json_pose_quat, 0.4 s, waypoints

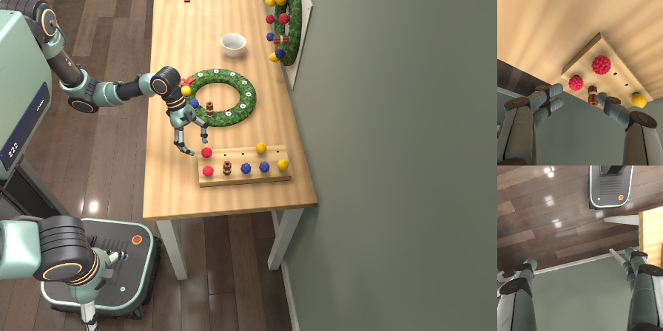R 397 -332 342, 0 0 -100, 0 100 0, 126, tips 0 -75 146, 12 74 147, -12 74 147. L 470 203 137, 39 -31 -87, 61 79 0, 50, tips 0 34 145, 12 -33 147, -12 -33 146. Base. Camera 644 -484 1048, 0 57 -82, 99 9 6
{"right": {"position": [0.397, -0.332, 0.342], "rotation": [0.001, 0.000, -1.000, -0.001], "gripper": 0.126, "thumb": [0.000, -0.075, 0.146], "index": [0.012, 0.074, 0.147], "middle": [-0.012, 0.074, 0.147]}, "left": {"position": [0.470, 0.203, 0.137], "rotation": [0.245, 0.313, 0.914, -0.084], "gripper": 0.050, "thumb": [0.000, 0.034, 0.145], "index": [0.012, -0.033, 0.147], "middle": [-0.012, -0.033, 0.146]}, "base": [0.000, 0.000, 0.000]}

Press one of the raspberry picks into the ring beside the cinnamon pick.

{"right": {"rotation": [0.000, 0.000, -1.000, -0.001]}, "left": {"position": [0.469, 0.192, 0.134], "rotation": [0.244, 0.312, 0.914, -0.084], "gripper": 0.049}, "base": [0.000, 0.000, 0.001]}
